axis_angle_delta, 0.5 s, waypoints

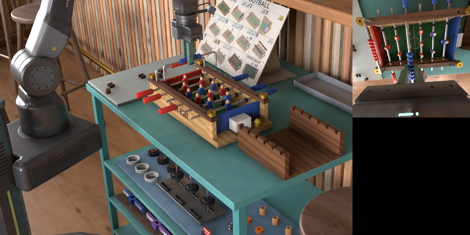R 481 -224 201, 0 1 -100, -33 -94 -1, 15. Base. Camera -849 -1341 897, 66 59 -46, 64 -77 -7

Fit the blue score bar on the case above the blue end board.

position: -2.0 -16.3 -1.4; rotation: -1.00 0.03 -0.06 0.4; gripper: 0.0
base: 0.0 0.0 0.0
